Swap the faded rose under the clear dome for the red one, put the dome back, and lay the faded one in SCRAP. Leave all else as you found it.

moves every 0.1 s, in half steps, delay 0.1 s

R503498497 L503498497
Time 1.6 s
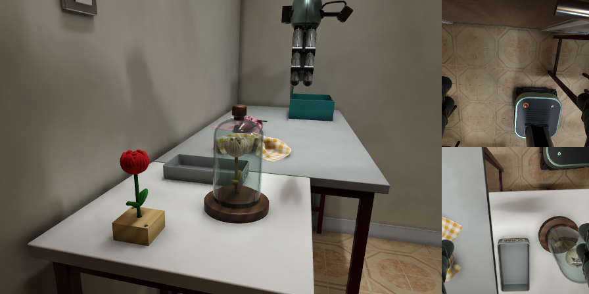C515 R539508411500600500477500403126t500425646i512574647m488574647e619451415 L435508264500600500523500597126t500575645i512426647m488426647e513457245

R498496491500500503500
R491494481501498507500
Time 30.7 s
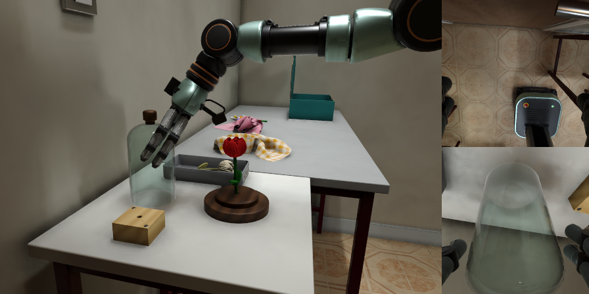C515 R467543394445583494511500401104t500439646i512560647m488560647e574483371 L435508264500600500523500597126t500575645i512426647m488426647e513458245

hold
hold
Rt500505500i500497500m500497500
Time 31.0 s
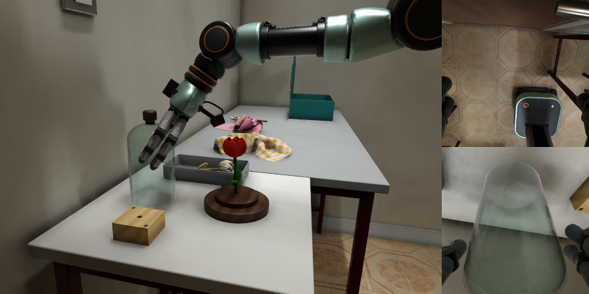C515 R467543394445583494511500401104t500439646i512560647m488560647e574482371 L435508264500600500523500597126t500575645i512426647m488426647e513458245

Rt500513500i500489500m500489500
Ri500489500
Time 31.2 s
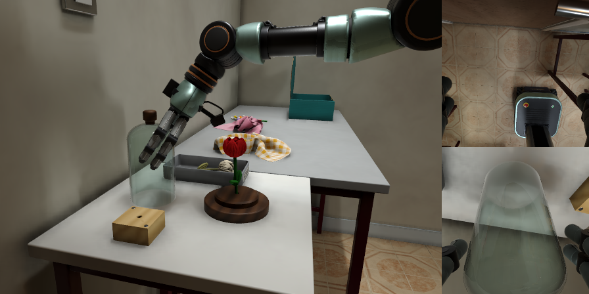C515 R467543394445583494511500401100t500442646i512558647m488558647e574482371 L435508264500600500523500597126t500575645i512426647m488426647e513458245

Ri500489500m500489500
Rt500496500i500499500m500499500
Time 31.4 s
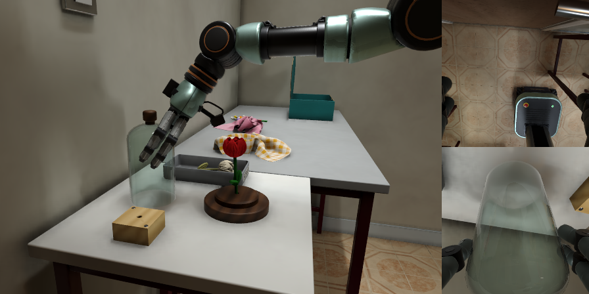C515 R467543394445583494511500401087t500448646i512552647m488552647e574482371 L435508264500600500523500597126t500575645i512426647m488426647e513458245

Rt500505500i500494500m500494500
Rt500515500i500489500m500489500
Rt500519500i500487500m500487500
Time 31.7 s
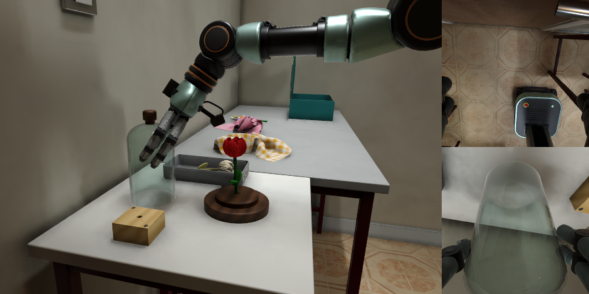C515 R467543394445583494511500401088t500446646i512551647m488551647e574482371 L435508263500600500523500597126t500575645i512426647m488426647e513458245

R502496499t500519499i500483499m500482499
R502486499t500522498i500482499
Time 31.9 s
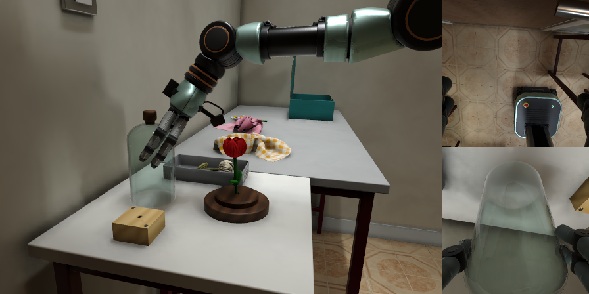C515 R467543394445583494511500401085t500448646i512550647m488550647e574482371 L435508264500600500523500597126t500575645i512426647m488426647e513458245

R502468499
R503440500
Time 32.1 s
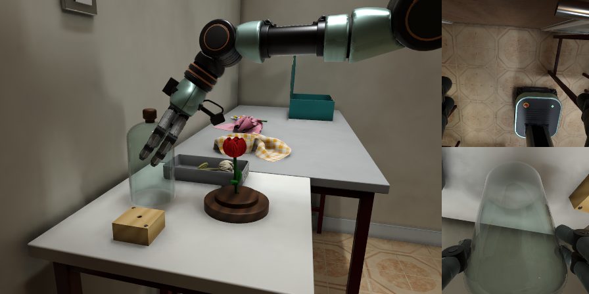C515 R467542394445583494511500401084t500448646i512549647m488550647e574482371 L435508264500600500523500597126t500575645i512426647m488426647e513458245

R503414500
R503396500
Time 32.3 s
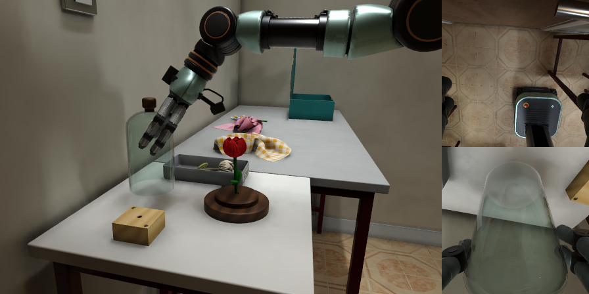C515 R467535394445583494511500401084t500449646i512549646m488550647e575483371 L435508264500600500523500597126t500575645i512426647m488426647e513458245

R504388499
R507386496
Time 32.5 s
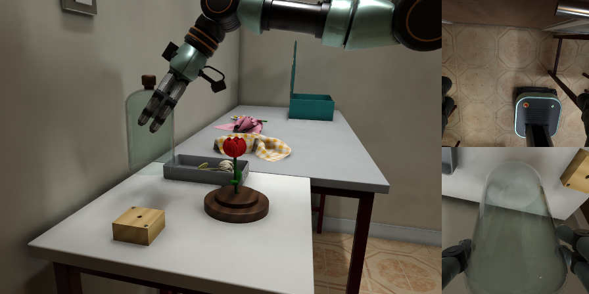C515 R467524395444583494511500401084t500449646i512549646m488550647e576482373 L435508264500600500523500597126t500575645i512426647m488426647e513458245

R517390495
R545404490500504500500
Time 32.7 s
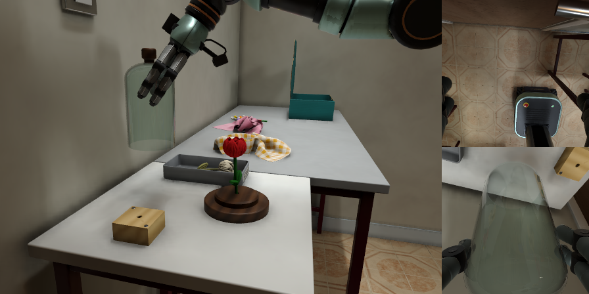C515 R468512394444583494511500401084t500449646i512549646m488550647e576481375 L435508264500600500523500597126t500575645i512426647m488426647e513458245

R573420484500508500500
R597454477500512500500
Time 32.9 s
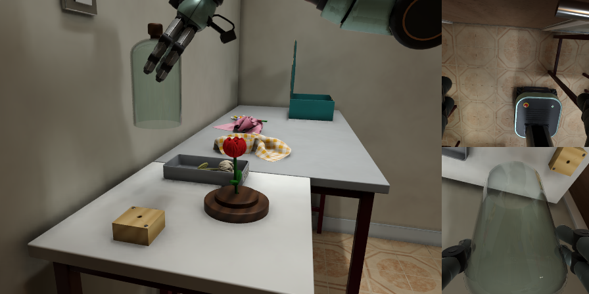C515 R473503393444583495509500400084t500449646i512549646m488550647e578481378 L435508264500600500523500597126t500575645i512426647m488426647e513458245

R606478476500512500500
R611492475499512498500
